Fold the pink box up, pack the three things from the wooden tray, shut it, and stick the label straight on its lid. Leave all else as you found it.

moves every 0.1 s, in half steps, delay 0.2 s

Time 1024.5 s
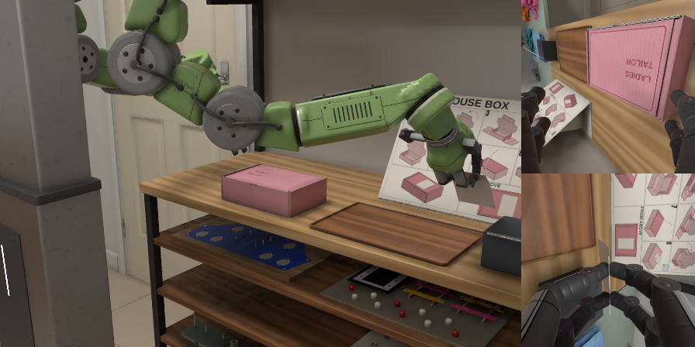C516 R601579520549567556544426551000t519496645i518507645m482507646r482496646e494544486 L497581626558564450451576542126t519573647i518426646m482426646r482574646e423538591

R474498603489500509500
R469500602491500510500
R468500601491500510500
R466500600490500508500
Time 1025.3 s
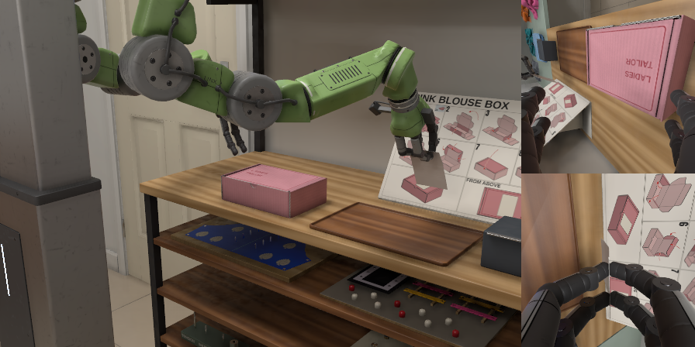C516 R590579562539581545553441561000t519496645i518507645m482507646r482496646e496540498 L497581627558564450451576542126t519573647i518426646m482426646r482574646e423538591

R415498566508500496500
R414498563509498494500
R411500553511498491500
R405498544516500487500
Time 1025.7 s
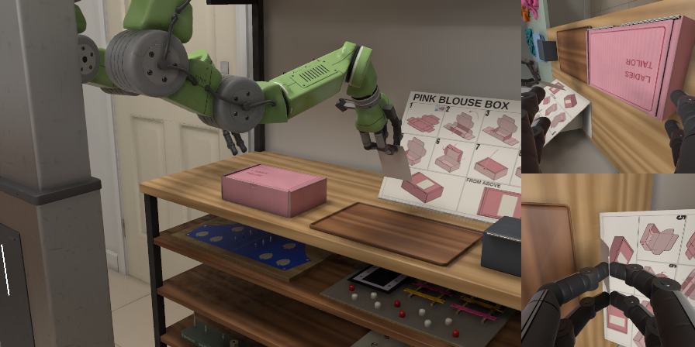C516 R572579576542578547551437558000t519496645i518507645m482507646r482496646e487542497 L497581626558564450451577542126t519573647i518426646m482426646r482574646e423538591

R399498535521500483500
R397496534522498481500
R397500532522498481500
R397504532522500481500
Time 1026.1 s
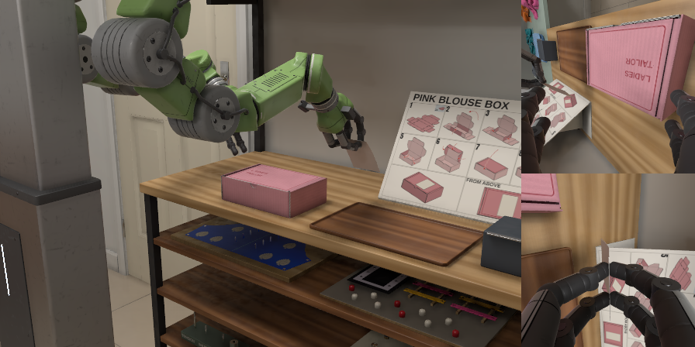C516 R553579586549567556544426551000t519496645i518507645m482507646r482496646e476545487 L497581627558564450451577542126t519573647i518426646m482426646r482574646e423538591

R398508530521500483500
R399512528520498485500
R397518524520498485500t500512494i500477486r500522488
R397518524520500485500
